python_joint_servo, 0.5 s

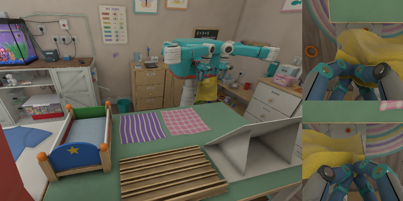R joints 89 40 -66 133 -84 92 67, 272 -89 188, 0 0 -100, -72 -70 0, 3, tips 0 -6 124, 10 0 123, 0 10 123, -6 0 123. L joints 89 34 -66 129 -85 94 68, 273 62 186, 1 0 -100, 70 -71 1, 0, tips 0 6 121, 8 0 121, 0 -7 124, -9 0 122. Torso joints 393. Base. Camera 1100 -691 546, -84 23 -50, 25 97 3
right.servo_j([1.548, 0.699, -1.160, 2.327, -1.459, 1.613, 1.174])
right.gripper.move(0.003)
right.move_thumb(0.000, -0.006, 0.124)
right.move_index(0.010, 0.000, 0.123)
right.move_middle(0.000, 0.010, 0.123)
right.move_ring(-0.006, 0.000, 0.123)
left.servo_j([1.549, 0.594, -1.154, 2.260, -1.490, 1.642, 1.183])
left.gripper.move(0.000)
left.move_thumb(0.000, 0.006, 0.121)
left.move_index(0.008, 0.000, 0.121)
left.move_middle(0.000, -0.007, 0.124)
left.move_ring(-0.009, 0.000, 0.122)
torso.move(0.393)
base.move(0.000, 0.000, 0.000)

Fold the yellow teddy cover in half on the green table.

right.servo_j([1.540, 0.696, -1.168, 2.329, -1.473, 1.609, 1.173])
right.gripper.move(0.000)
right.move_thumb(0.000, 0.030, 0.086)
right.move_index(-0.035, 0.000, 0.067)
right.move_middle(0.000, -0.034, 0.068)
right.move_ring(0.035, 0.000, 0.068)
left.servo_j([1.539, 0.592, -1.161, 2.260, -1.502, 1.637, 1.182])
left.move_thumb(0.000, -0.025, 0.090)
left.move_index(-0.032, 0.000, 0.072)
left.move_middle(0.000, 0.037, 0.066)
left.move_ring(0.033, 0.000, 0.070)
